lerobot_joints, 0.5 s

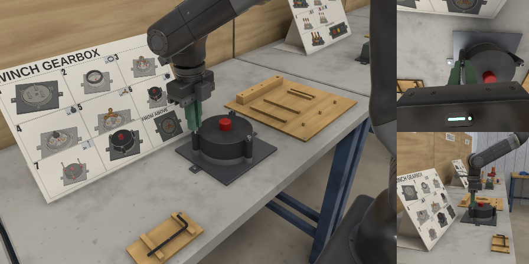R joints -13 30 90 0 60 -168, 521 39 91, -1 0 -100, 3 -100 0, 9. Torso joints 470. Camera 85 465 464, 59 -59 -55, -73 -68 -6
{"j1.pos": -13.0, "j2.pos": 30.1, "j3.pos": 90.1, "j4.pos": -0.1, "j5.pos": 60.1, "j6.pos": -168.5, "grip.pos": 8, "t1.pos": 470.2}

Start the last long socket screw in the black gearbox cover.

{"j1.pos": -13.0, "j2.pos": 31.2, "j3.pos": 91.0, "j4.pos": -0.1, "j5.pos": 58.1, "j6.pos": -168.4, "grip.pos": 0, "t1.pos": 470.1}
